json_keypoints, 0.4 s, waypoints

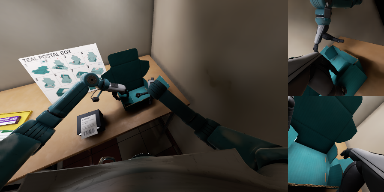R 508 -90 912, 11 -1 -99, 99 -13 11, 96, tips 15 -35 109, 21 128 109, 4 130 109. L 486 89 913, 3 -11 -99, -21 97 -11, 23, tips 15 -20 125, 15 -72 126, 6 -44 70. Base. Head -6 54. Camera 121 -7 1416, 59 -6 -81, -10 -99 0
{"right": {"points": [495.1, -88.5, 1031.7, 450.9, -82.1, 906.1, 565.3, -97.0, 918.7], "thumb": [15.0, -34.7, 108.7], "index": [21.0, 128.4, 108.8], "middle": [4.0, 129.6, 109.3]}, "left": {"points": [482.9, 101.7, 1032.1, 481.4, 109.6, 910.4, 490.6, 67.8, 915.2], "thumb": [14.6, -19.7, 124.6], "index": [15.0, -71.7, 125.7], "middle": [6.4, -43.6, 70.5]}, "base": [0.0, 0.0, 0.000], "head": [-0.101, 0.941]}

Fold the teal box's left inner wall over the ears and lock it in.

{"right": {"points": [494.6, -88.0, 1031.2, 450.4, -81.6, 905.6, 564.8, -96.5, 918.2], "thumb": [15.0, -36.7, 105.7], "index": [20.9, 130.4, 107.5], "middle": [4.1, 130.4, 108.5]}, "left": {"points": [483.1, 101.0, 1031.0, 483.3, 102.5, 910.2, 489.0, 75.5, 913.1], "thumb": [14.5, -22.2, 124.0], "index": [15.5, -68.8, 125.1], "middle": [6.4, -43.7, 70.9]}}
